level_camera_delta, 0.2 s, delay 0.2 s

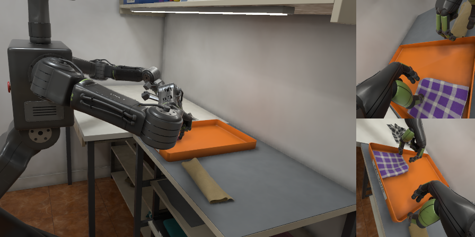R 21 426 1093, 2 100 1, 45 -1 90, 34, tips 15 22 124, 24 72 125, 6 72 125, -10 40 66, -21 39 60. L 0 429 1294, 2 100 0, -97 2 25, 35, tips 15 -22 125, 23 -71 126, 6 -72 126, -10 -40 66, -21 -39 59. Base. Camera 1318, 2 30 95, 100 -7 0

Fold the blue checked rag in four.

R520504492500532499500t500499500i500500501r500500500l500500500 L480504505500468500501t500501499i500500500m500500500r500500499l499500500 B500500500
